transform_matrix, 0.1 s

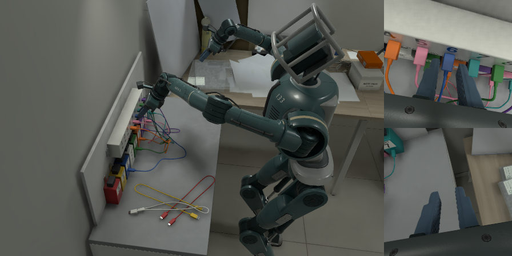R 462 -409 260, 57 -1 -82, 0 -100 1, 22. L 676 9 211, 58 1 -82, 2 -100 0, 25. Base. Camera 318 1189 1175, 9 -75 -65, -99 -13 2
right matrix: 0.820 -0.001 0.572 0.462 0.004 -1.000 -0.007 -0.409 0.572 0.008 -0.820 0.260; gripper: 0.022
left matrix: 0.818 0.015 0.575 0.676 0.014 -1.000 0.007 0.009 0.575 0.002 -0.818 0.211; gripper: 0.025
base: 0.000 0.000 0.000

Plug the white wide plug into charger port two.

right matrix: 0.820 -0.001 0.572 0.461 0.004 -1.000 -0.007 -0.409 0.572 0.008 -0.820 0.260
left matrix: 0.818 0.016 0.574 0.647 0.015 -1.000 0.008 0.017 0.575 0.002 -0.818 0.234
